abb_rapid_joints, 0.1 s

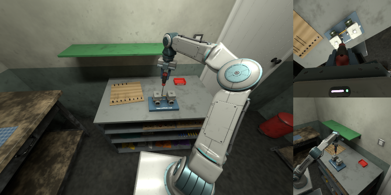R joints 29 41 72 77 -36 90 -124, 578 112 286, -5 1 -100, -30 -96 0, 31. Torso joints 509. Camera 3 161 671, 69 9 -72, 13 -99 0
MoveAbsJ [28.8,40.8,71.8,76.9,-35.9,90.5,-123.9], vmax, fine, tool0;
g_MoveTo 31.3;
Set_torso [508.9];

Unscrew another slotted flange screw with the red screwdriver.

MoveAbsJ [29.0,45.3,78.2,76.3,-42.5,94.5,-150.0], vmax, fine, tool0;
g_MoveTo 22.6;
